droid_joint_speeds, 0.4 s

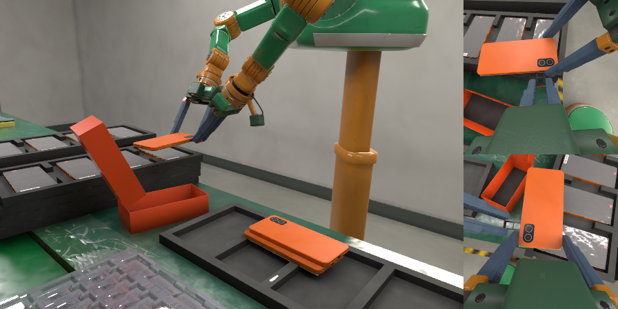R joints 71 12 -115 88 -145 36 -123, 391 71 131, 36 46 -81, 79 -62 0, 75. L joints 55 64 -109 120 -4 -32 71, 350 131 138, 54 -39 -74, -60 -80 -1, 16. Torso joints 902. Camera 317 967 331, -5 -96 -27, -100 5 1

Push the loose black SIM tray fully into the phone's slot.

[0.00, 0.00, 0.00, 0.00, 0.00, 0.00, 0.00, 0.19, 0.02, -0.01, 0.00, 0.00, 0.03, -0.01, -0.01, 0.88, 0.000]
